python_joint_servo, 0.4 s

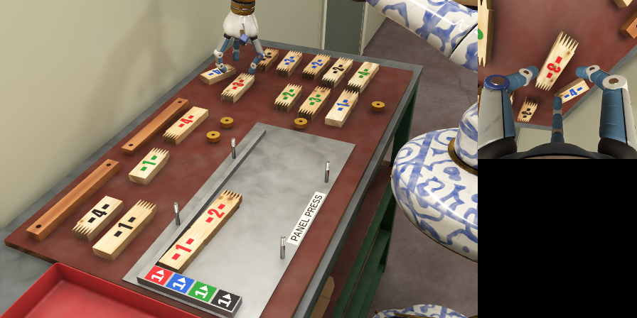R joints 18 65 -4 39 6 68 -21, 702 -206 93, 13 1 -99, 99 0 13, 67, tips 0 -42 146, 35 20 146, -36 21 146. Torso joints 561. Base. Camera 100 963 722, 38 -72 -58, -90 -44 -3
arm.servo_j([0.307, 1.140, -0.064, 0.687, 0.113, 1.195, -0.366])
arm.gripper.move(0.067)
arm.move_thumb(0.000, -0.042, 0.146)
arm.move_index(0.035, 0.020, 0.146)
arm.move_middle(-0.036, 0.021, 0.146)
torso.move(0.561)
base.move(0.000, 0.000, 0.000)

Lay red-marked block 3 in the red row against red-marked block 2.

arm.servo_j([0.306, 1.149, -0.066, 0.683, 0.111, 1.180, -0.365])
arm.move_thumb(0.000, -0.043, 0.147)
arm.move_index(0.036, 0.021, 0.146)
arm.move_middle(-0.036, 0.022, 0.146)
